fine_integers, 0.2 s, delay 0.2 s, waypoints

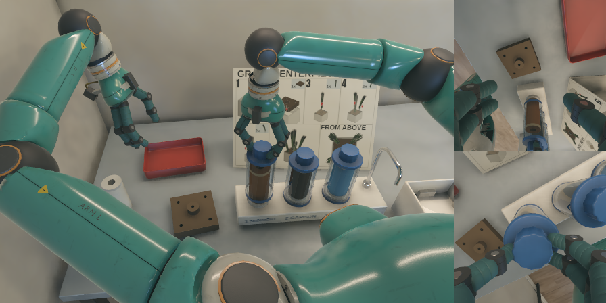R 404 110 228, -1 -1 -100, -53 -85 1, 32, tips 0 -24 145, 12 27 146, -12 24 146. L 475 360 271, -12 -31 -94, 94 -35 0, 74, tips 0 46 146, 12 -45 146, -12 -45 146. Base. Camera -93 254 710, 72 -10 -69, -17 -99 -4
40430,10975,22801,30136,-8569,-160,3179,0,-2359,14479,1152,2651,14629,-1151,2409,14619,47507,35985,27056,24059,16612,-4071,7391,0,4631,14584,1151,-4471,14648,-1151,-4471,14648,0,0,0

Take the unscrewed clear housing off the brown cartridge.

40963,10646,34924,30149,-8561,-143,1744,0,512,13192,1152,83,13740,-1152,48,13737,47466,35995,27075,24113,16542,-4022,7374,0,4605,14535,1151,-4447,14629,-1152,-4447,14629,30,-14,2
